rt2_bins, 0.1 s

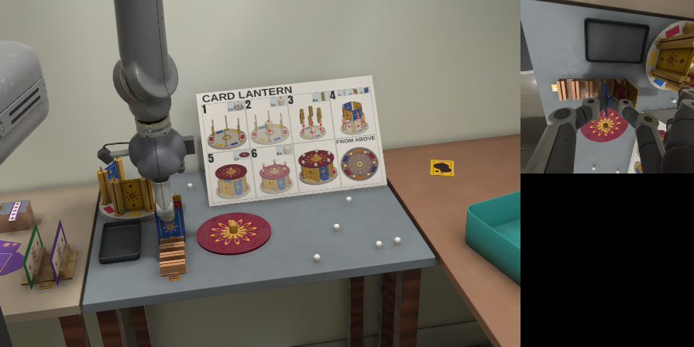R 511 -105 82, 15 3 -99, 96 22 15, 0, tips 0 -12 175, 30 119 162, 0 8 177, -30 119 162. Camera -506 -407 688, 88 11 -46, 9 -99 -6

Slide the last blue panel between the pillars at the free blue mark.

0 128 128 133 127 135 129 255 128 128 128 128 126 130 128 128 128 128 126 130
